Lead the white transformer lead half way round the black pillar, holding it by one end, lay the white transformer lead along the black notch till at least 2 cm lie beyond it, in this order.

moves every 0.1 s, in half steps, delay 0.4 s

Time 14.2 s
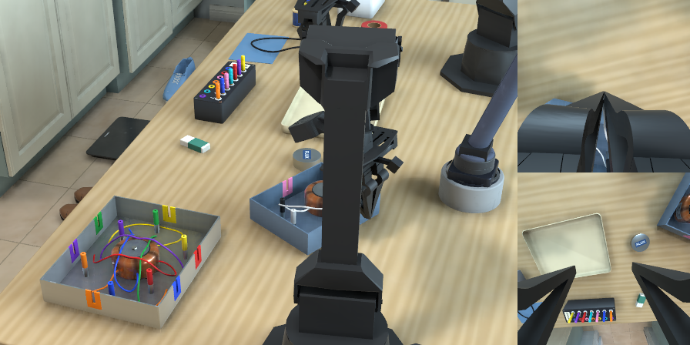C532 R524658589503600502459503409066 L536688510508600496442501418000

L478496477510508496500
L480496479508508497500
L485504480506508499500
L495516485502510500500
L506526487498510500500
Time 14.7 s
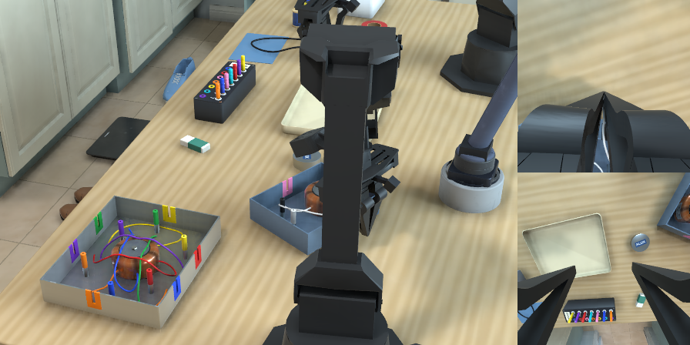C532 R524658590503600502459503409066 L535693506507600496436501423000

L511522494
L514518498
hold
hold
hold
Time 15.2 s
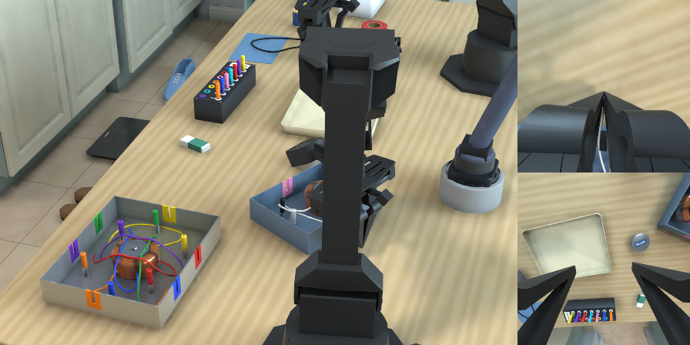C532 R524658590503600502459503409066 L533695503507600496432502427000

hold
hold
L501494506502500500500
hold
hold
hold
L501494506502500500522
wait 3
